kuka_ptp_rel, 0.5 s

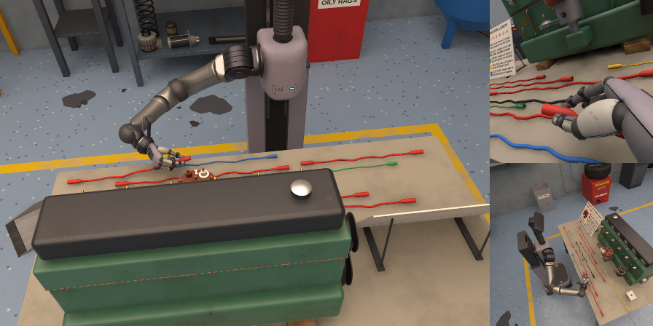R joints 148 129 47 88 -50 -82 -4, 345 -386 55, 0 93 -36, 100 0 0, 0, tips 19 34 104, 18 56 107, 5 28 62, -8 29 83. Torso joints 582. Base. Camera 1390 -229 1102, -69 4 -72, 9 99 -4

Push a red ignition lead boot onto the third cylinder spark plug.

PTP_REL {A1 -6.31, A2 -7.03, A3 21.05, A4 12.78, A5 -8.02, A6 -1.28, A7 23.95}
GRIP(0.5)
SET_torso({t1 0.9})
